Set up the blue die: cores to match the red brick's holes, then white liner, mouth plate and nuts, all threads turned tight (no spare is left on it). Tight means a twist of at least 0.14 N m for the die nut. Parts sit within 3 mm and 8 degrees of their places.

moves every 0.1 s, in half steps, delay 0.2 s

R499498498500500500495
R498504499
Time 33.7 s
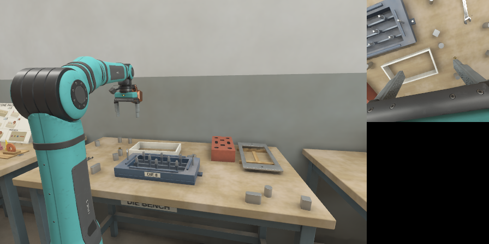C513 R423545488500600500404500527109

R494512500500500500487
R484532501
R474554503500500500480
R462578507
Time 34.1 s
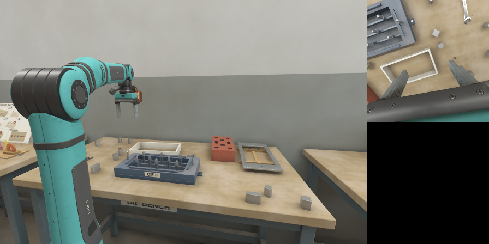C513 R421548489500600500404500527092

R453598509500500500482
R449610510
R449616510502500499492
R457610508
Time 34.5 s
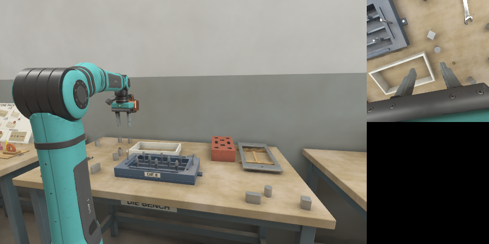C513 R413567491501600499404501527046

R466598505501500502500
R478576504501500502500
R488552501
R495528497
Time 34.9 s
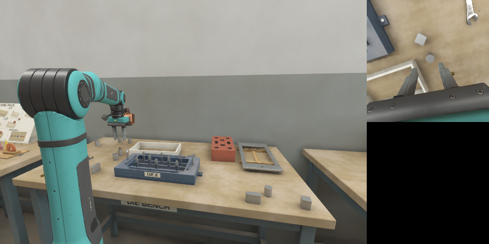C513 R407583492500600500404500527046

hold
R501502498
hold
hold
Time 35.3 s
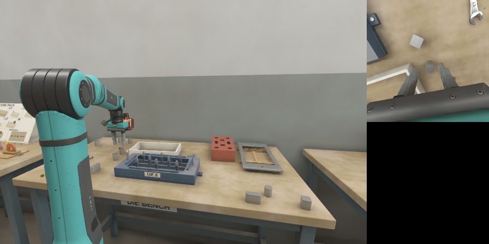C513 R407587492500600500404500527046

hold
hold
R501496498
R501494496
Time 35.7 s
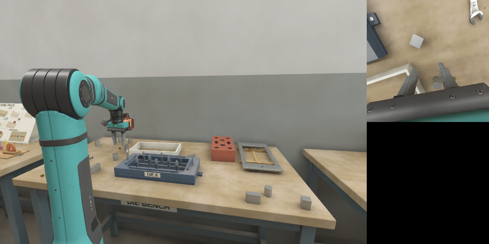C513 R407587492500600500404500527046

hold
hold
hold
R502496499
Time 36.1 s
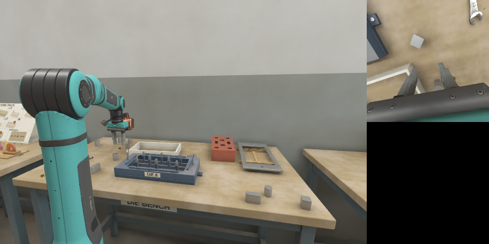C513 R407586492500600500404500527046

R502490506
R504484520
R508484550
R514490579
R516500599
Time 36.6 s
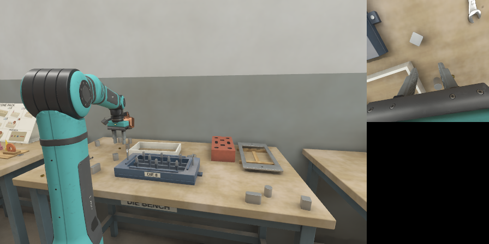C513 R407584495500600500404500527046

R516504601
R514508577
R510510549
R504508522
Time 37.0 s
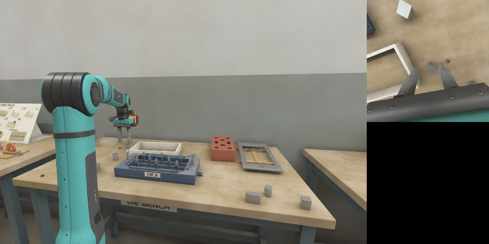C513 R410585513500600499404500527046

hold
hold
hold
R501508498
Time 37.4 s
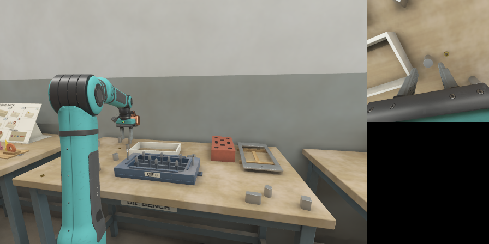C513 R410586516500600500404500527046

R501524498
R501544498
R499554498
R499552498
R499540498
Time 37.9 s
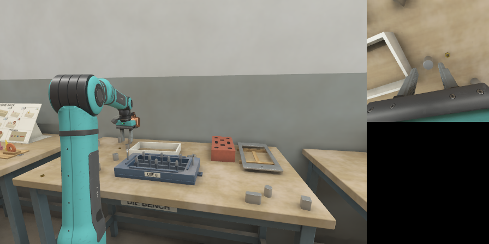C513 R410592516500600500404500527046

R501522498
hold
hold
R501498498500500500460
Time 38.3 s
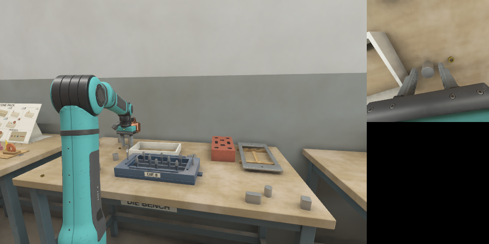C513 R410599516500600500404500527046

R501498498500500500460
R501498498500500500466
hold
hold
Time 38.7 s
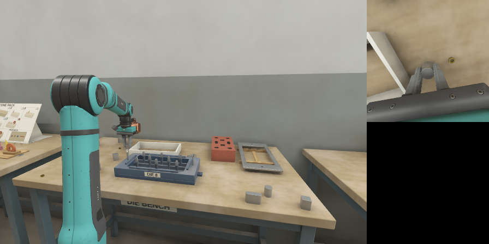C513 R410599516500600500404500527025

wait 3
R501486498
R501470498
R503438495
R504412486
R515390467
R527386440
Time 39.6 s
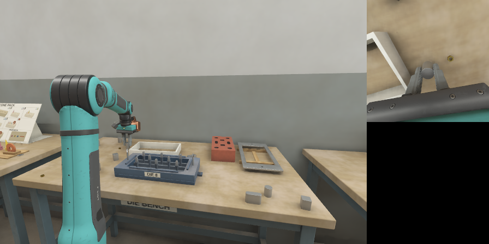C513 R410593516500600500404500527025

R541406411
R551436388
R557466373
R560484368
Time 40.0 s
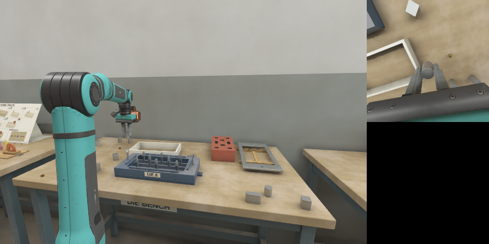C513 R416574502500600500404500527025

R562494366
R560498367
R559498365
R559498365
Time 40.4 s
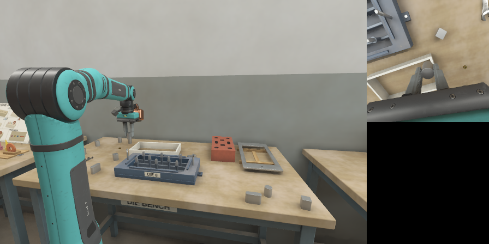C513 R427572479500600500404500527025

R559498365
R558500369
R555502378
R548506393
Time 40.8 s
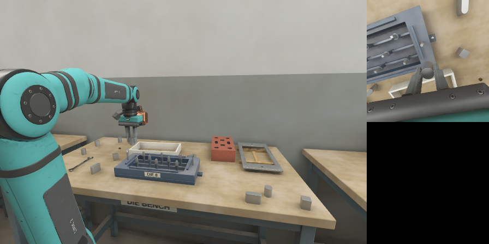C513 R436573458500600500404500527025

R534510422
R521512450
R510508478
R504504491
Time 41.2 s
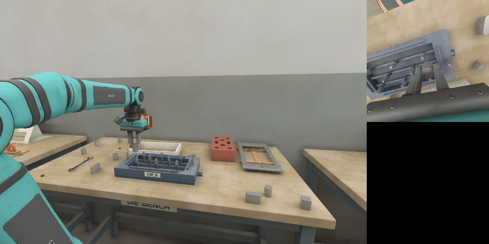C513 R444574441500600500404500527025

R501500498
hold
hold
R500508500
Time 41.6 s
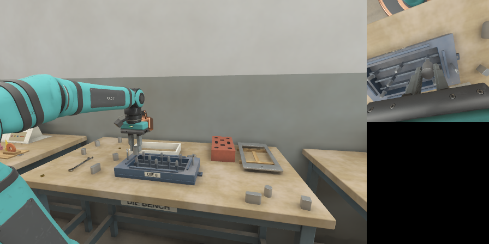C513 R445575439500600500404500527025

R500516500
R499526498
R499524498500494500500
R499518498502472499500
R499508498502446499500
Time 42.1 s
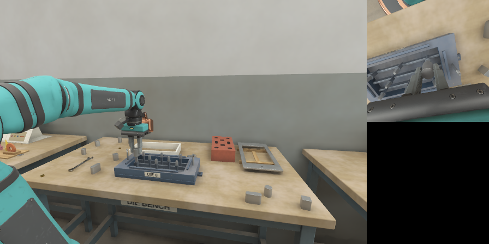C513 R445579439500600500404500527025

R500502498502422500500
R500500498500410500500
R500500498500404500500
R500500498500402500500
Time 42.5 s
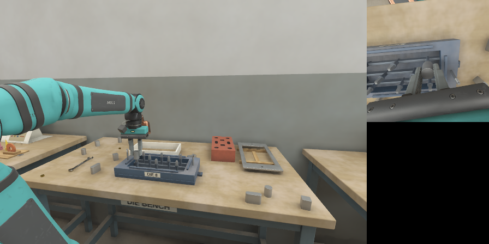C513 R445580439500600500401500487025

R501502498500402500500
R501502498500402500500
R500502500500400500500
R500504500500406500500
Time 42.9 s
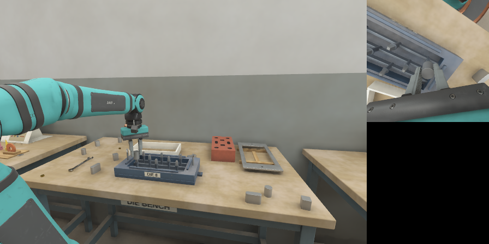C513 R445581439500600500420500439025

R500510500500428500500
R500516500500458500500
R500522500500488500500
R500528500500508500500
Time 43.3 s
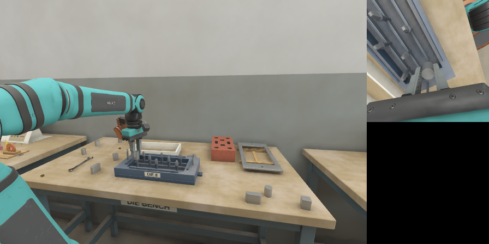C513 R445581439500600500460500408026

R500524500500514500500
hold
hold
hold
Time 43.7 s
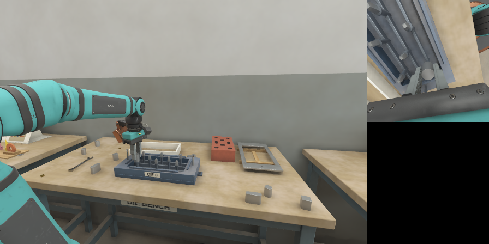C513 R445585439500600500459500409025

R499500498500500500510
hold
hold
hold
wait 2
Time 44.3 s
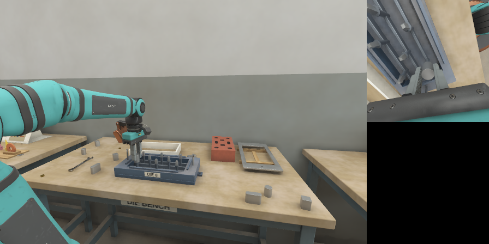C513 R445585439500600500458500409035

R499496498
R499486498
R500472500
R496456502500502500500
R489448510500504500500
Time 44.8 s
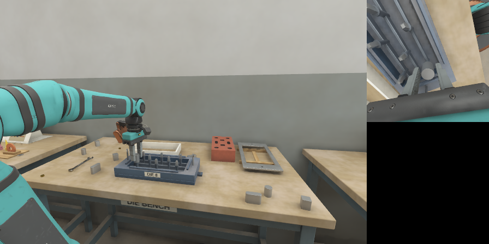C513 R445584439500600500458500409035

R471458527500512500500
R449476546500520500504
R426492571500528500500
R410498585500534500503
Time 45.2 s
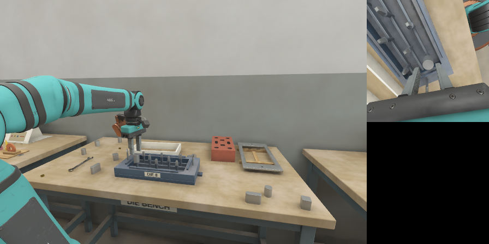C513 R440576443500600500452500412039

R401500595500536500500
R396502597501538502500
R396506597501538502500
R398514593501538502504
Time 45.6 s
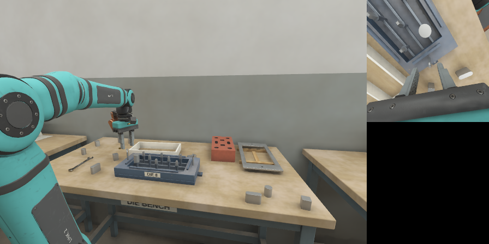C513 R426576457501600500437500422042

R414532581501532501500
R432546562501526501500
R458548538502516501500
R479538517
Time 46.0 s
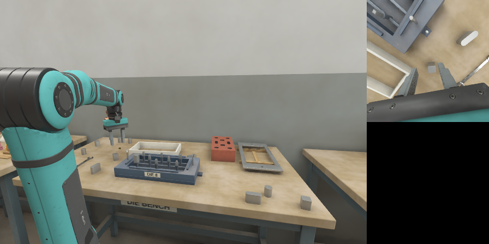C513 R408581474501600500421500439046

R495522504
hold
hold
hold
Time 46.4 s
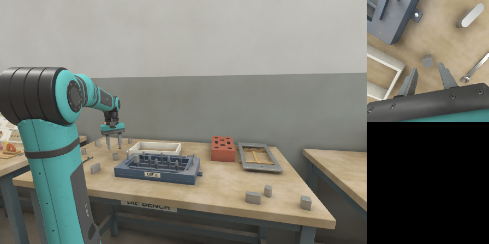C513 R406586477500600500419500442046

R500510500500504500500
R500526500500506500500
R498546499500506500500
R499556497502504501500
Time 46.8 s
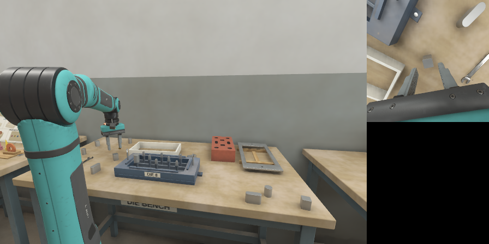C513 R406588477500600500418500443046

R499552497
R501542498500502500500
R501524498
hold
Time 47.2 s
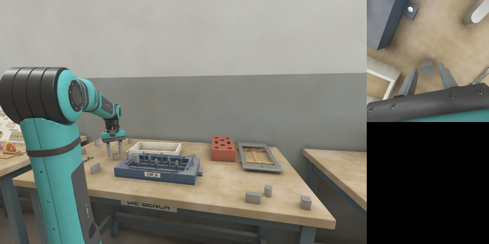C513 R405598477500600500417500445046

hold
R499498497502500501460
R499498497502500501460
R501498498500500500460
